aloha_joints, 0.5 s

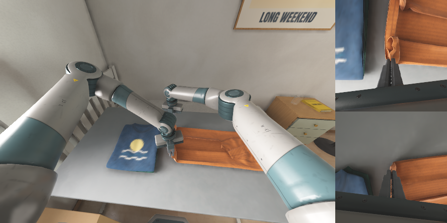R joints 86 0 -105 55 94 -81 -109, 708 18 73, -4 -9 -99, -28 -96 10, 4. L joints 99 17 -120 120 80 -57 120, 469 18 74, 3 -10 -99, 27 -96 10, 3. Torso joints 673. Base. Camera 141 9 667, 76 7 -65, 9 -100 0
[1.727, 0.296, -2.101, 2.091, 1.390, -0.992, 2.093, 0.02, 1.509, -0.003, -1.829, 0.956, 1.642, -1.420, -1.900, 0.03, 0.673, 0.000, 0.000, 0.000]

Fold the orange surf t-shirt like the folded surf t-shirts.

[1.769, 0.228, -2.040, 2.039, 1.527, -1.031, 2.016, 0.00, 1.568, 0.097, -1.826, 1.093, 1.656, -1.420, -1.906, 0.00, 0.672, 0.000, 0.000, 0.000]
